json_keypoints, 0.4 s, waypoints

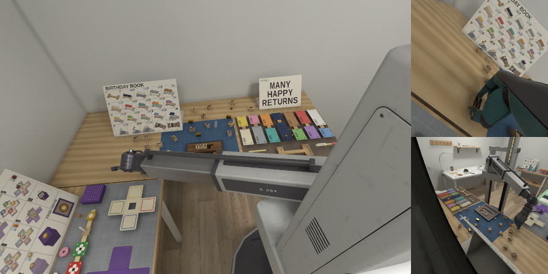R 505 642 24, 0 0 -100, 100 -8 -1, 10, tips 15 27 122, 15 67 122, 7 36 87, -9 31 79, -18 32 70. Base. Camera -142 369 848, 69 -6 -72, -17 -98 -8
{"arm": {"points": [505.4, 641.5, 143.8, 490.0, 643.3, 23.9, 519.7, 640.9, 23.8], "thumb": [15.1, 27.0, 122.0], "index": [15.1, 67.1, 122.5], "middle": [6.6, 36.4, 86.9], "ring": [-8.6, 31.4, 78.5], "little": [-17.9, 32.4, 70.0]}, "base": [0.0, 0.0, 0.000]}

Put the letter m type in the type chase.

{"arm": {"points": [505.4, 642.4, 145.8, 494.9, 642.8, 25.9, 514.8, 641.4, 25.8], "thumb": [17.1, 45.3, 115.7], "index": [17.7, 50.5, 118.5], "middle": [6.7, 33.1, 80.0], "ring": [-8.5, 29.6, 71.9], "little": [-16.0, 31.0, 63.3]}, "base": [-0.3, 0.0, 0.000]}
